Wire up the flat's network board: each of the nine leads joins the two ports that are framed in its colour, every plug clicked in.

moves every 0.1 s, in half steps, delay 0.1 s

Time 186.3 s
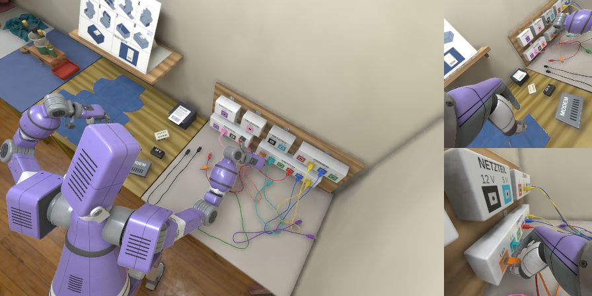C560 R578790407535577553586496449003t517535625i522560626m507546563r490544556e508780330 L389748414501600500422501437015t515475624i515432625m506457575r490460567e317747375

Rt503526489i499473487
Rt504529487i500470484
R498500504i503471485
R499502506t504521492i503479492m500500499
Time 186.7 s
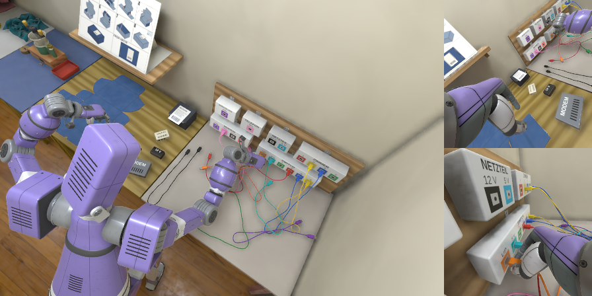C560 R578790407535577553586496449003t516535625i516559625m507546563r490544556e508780330 L389748415501600500422501437015t515475624i515432625m506457575r490460567e317747375

R502502509t504516495i502485495
R503502510t504517494i503484494
R505500514t505521492i504480492
R505500514t505524491i505477490
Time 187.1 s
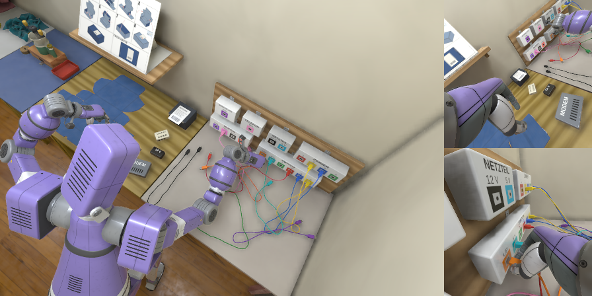C560 R578790408535577553586496449003t516534625i516560625m507546562r490544556e508779331 L389748414501600500422501437015t515475624i515432625m506457575r490460567e317747375

Rt505527489i504474488
R502502509t506530487i506471486
Rt507533485i507469484
hold
